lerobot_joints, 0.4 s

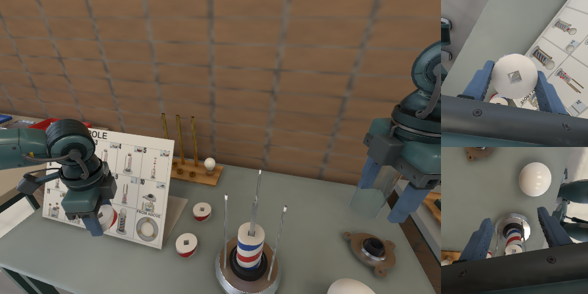R joints -2 140 5 125 -45 66 123, 330 -311 290, -1 0 -100, -100 9 1, 64. L joints 106 45 -110 106 -89 80 -29, 465 210 162, 9 8 -99, 100 1 9, 57. Torso joints 315. Base. Head -8 32. Camera 118 -12 545, 84 -12 -53, -14 -99 0
{"right_j1.pos": -1.6, "right_j2.pos": 139.9, "right_j3.pos": 5.2, "right_j4.pos": 124.6, "right_j5.pos": -44.8, "right_j6.pos": 66.2, "right_j7.pos": 122.8, "right_grip.pos": 58, "left_j1.pos": 105.8, "left_j2.pos": 44.8, "left_j3.pos": -110.4, "left_j4.pos": 106.4, "left_j5.pos": -88.8, "left_j6.pos": 79.7, "left_j7.pos": -29.2, "left_grip.pos": 52, "t1.pos": 314.9, "forward.pos": 0.0, "left.pos": 0.0, "turn_left.pos": 0.0, "pan.pos": -7.8, "tilt.pos": 32.0}

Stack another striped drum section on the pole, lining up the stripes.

{"right_j1.pos": -1.6, "right_j2.pos": 139.9, "right_j3.pos": 5.2, "right_j4.pos": 124.7, "right_j5.pos": -44.8, "right_j6.pos": 66.1, "right_j7.pos": 122.9, "right_grip.pos": 58, "left_j1.pos": 111.7, "left_j2.pos": 34.5, "left_j3.pos": -102.9, "left_j4.pos": 100.5, "left_j5.pos": -71.8, "left_j6.pos": 86.9, "left_j7.pos": 12.1, "left_grip.pos": 50, "t1.pos": 315.3, "forward.pos": 0.0, "left.pos": 0.3, "turn_left.pos": 0.0, "pan.pos": -7.8, "tilt.pos": 32.0}
